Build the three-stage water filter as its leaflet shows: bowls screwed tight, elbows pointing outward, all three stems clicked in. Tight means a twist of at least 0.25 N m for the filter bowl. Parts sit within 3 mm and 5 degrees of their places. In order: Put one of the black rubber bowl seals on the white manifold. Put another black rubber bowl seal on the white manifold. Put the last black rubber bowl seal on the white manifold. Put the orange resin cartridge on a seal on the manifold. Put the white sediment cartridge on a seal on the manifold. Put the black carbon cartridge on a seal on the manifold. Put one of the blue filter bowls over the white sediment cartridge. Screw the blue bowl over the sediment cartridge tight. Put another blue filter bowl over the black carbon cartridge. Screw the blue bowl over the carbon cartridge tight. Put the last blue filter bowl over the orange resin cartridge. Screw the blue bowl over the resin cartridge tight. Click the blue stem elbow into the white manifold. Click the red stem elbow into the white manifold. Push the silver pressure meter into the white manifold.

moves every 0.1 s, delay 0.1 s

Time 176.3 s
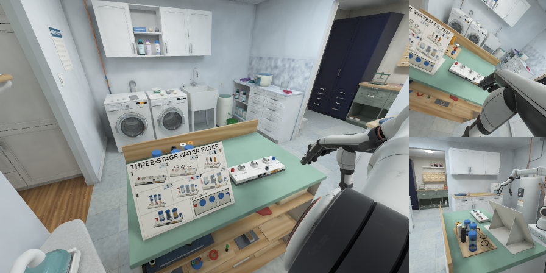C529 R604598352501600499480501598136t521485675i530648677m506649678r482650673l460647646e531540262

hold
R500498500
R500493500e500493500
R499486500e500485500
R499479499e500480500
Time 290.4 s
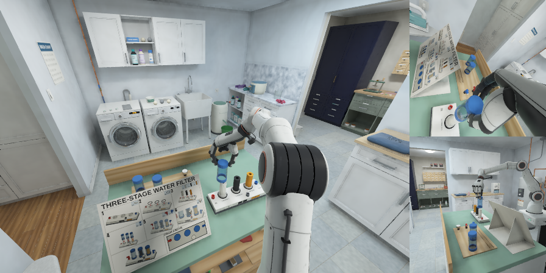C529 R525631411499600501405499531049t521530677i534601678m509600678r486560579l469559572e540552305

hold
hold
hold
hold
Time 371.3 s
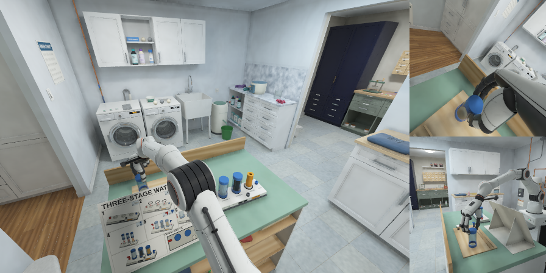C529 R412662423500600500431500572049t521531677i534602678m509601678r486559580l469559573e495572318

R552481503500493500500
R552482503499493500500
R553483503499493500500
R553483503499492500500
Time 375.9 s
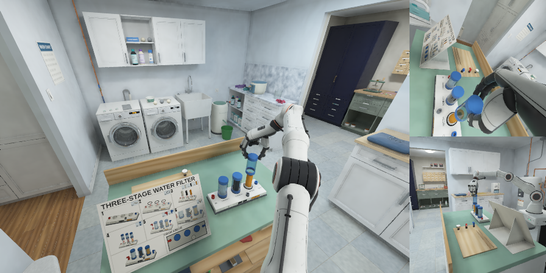C529 R568632428500600500405500531049t521531677i534602678m508601678r486561579l469559572e561579328

R499499499
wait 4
R500503499
R501507499499500501500
R501511499
R501514500
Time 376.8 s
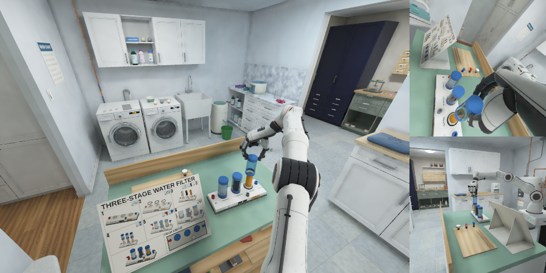C529 R568636428499600499405499531049t521531677i534602678m508601678r486561579l469559572e561581329

R500520499
R499527499500501500500
R499530499
R499529499
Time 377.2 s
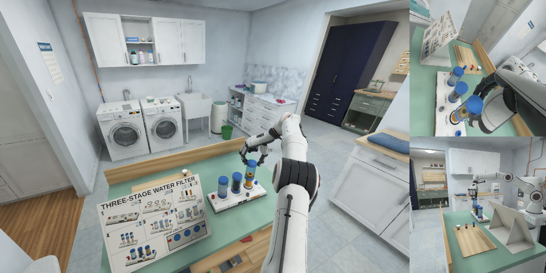C529 R568647428498600498405499531049t521531677i534602678m508601678r486561579l469559572e561581329

R500524498
R500517498
R500511499
R499506499
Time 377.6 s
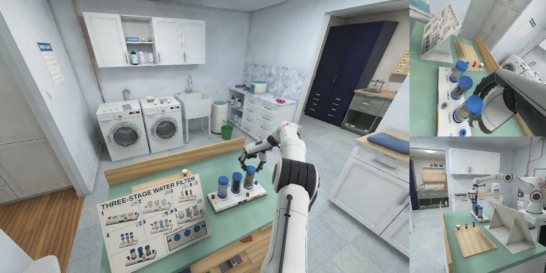C529 R568656428498600498405499531049t521531677i534602678m508601678r486561579l469559572e561581329

R499504499
R499503499
R500503499
R500503499
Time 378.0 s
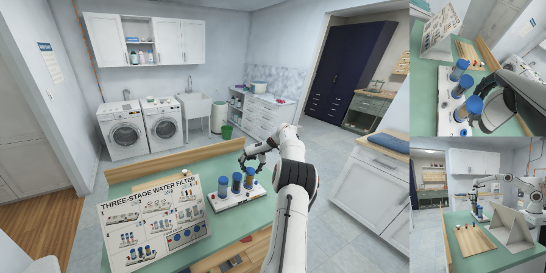C529 R568658428499600498405499531049t521531677i534602678m508601678r486561579l469559572e561581329

R500502499
R499501499
Rt500517497m501493498
hold
R499501499500502500500
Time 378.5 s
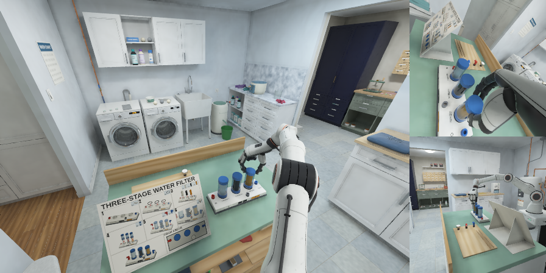C529 R568658428499600498405499531049t521531677i534602678m509600678r486561579l469559572e561581330

R499501499500514500500
R500500499499528500500
R500500498500535499500
R500500498500537499500
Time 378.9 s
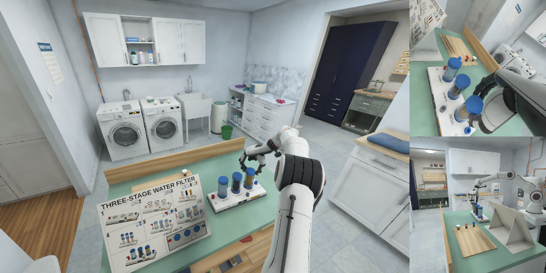C529 R568658428498600497417500556049t521531677i534602678m510600677r486561579l469559572e560574325

R499500498500540499500
R499500498501539499500
R499500498501533498500
R499500498501528498500
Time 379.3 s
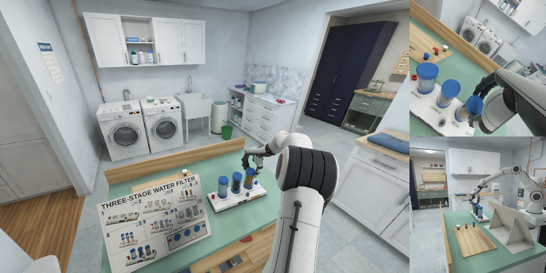C529 R569658427498600498461501592049t520530677i534601677m510600677r486561579l469559572e553560312

R499501498500526498500
R499501498500525498500
R499501498500522499500t503517497i498493499m499494499
R498501498499520499500
